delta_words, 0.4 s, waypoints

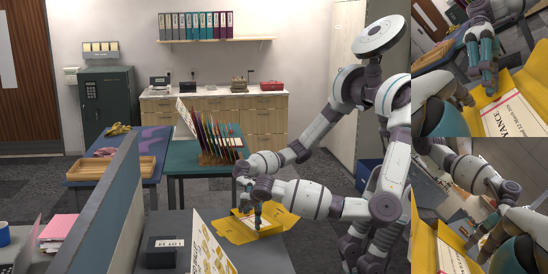R 179 861 1738, -12 75 -65, 20 -63 -75, 15, tips 21 33 153, 23 83 155, 8 54 93. L 167 865 1639, -7 99 11, 45 13 -88, 79, tips 23 8 152, 22 -129 153, 9 -54 93. Base. Camera 1714, -1 28 96, 100 3 0

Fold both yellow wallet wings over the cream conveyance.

R down 1 tipaway 0 open 3t499498500i500500500m500500500 L left 7 down 5 away 12 tipnear 1 tipright 1 open 1t500501500i500500500m500500499 B500500500
